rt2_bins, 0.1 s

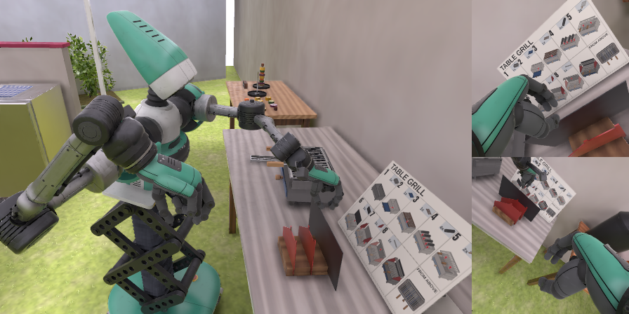R 345 -458 365, 0 0 -100, 91 42 0, 32, tips 15 23 124, 24 71 126, 6 71 125, -10 41 66, -21 40 60. L 623 -107 202, 14 5 -99, -94 -31 -15, 12, tips 16 -34 123, 23 -61 125, 6 -61 124, -10 -40 65, -21 -39 59. Base. Camera 543 -854 709, -22 86 -45, 97 26 2

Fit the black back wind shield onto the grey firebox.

0 128 128 128 128 128 128 169 128 128 128 128 128 128 128 128 128 128 128 128 128 128 128 130 128 128 128 128 129 202 128 128 128 128 128 128 128 128 128 128 128 128 128 128 128 128 128 128
